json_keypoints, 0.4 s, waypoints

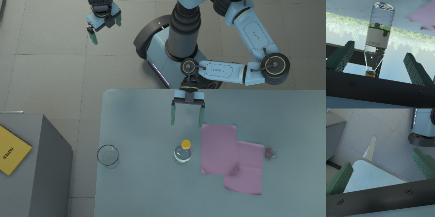R 458 59 213, 0 0 -100, -98 -19 0, 110. L 396 508 114, 59 73 -35, -77 63 0, 92. Camera 728 766 1244, -24 -29 -93, -82 57 3
{"right": {"points": [457.5, 59.3, 333.4, 521.7, 71.5, 213.6, 394.1, 46.8, 213.2]}, "left": {"points": [324.9, 421.4, 155.9, 352.5, 543.9, 113.8, 439.3, 473.1, 113.7]}}

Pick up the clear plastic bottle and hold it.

{"right": {"points": [457.7, 59.1, 333.3, 521.8, 71.4, 213.5, 394.2, 46.6, 213.1]}, "left": {"points": [356.3, 452.8, 129.8, 383.8, 575.3, 87.7, 470.6, 504.6, 87.6]}}
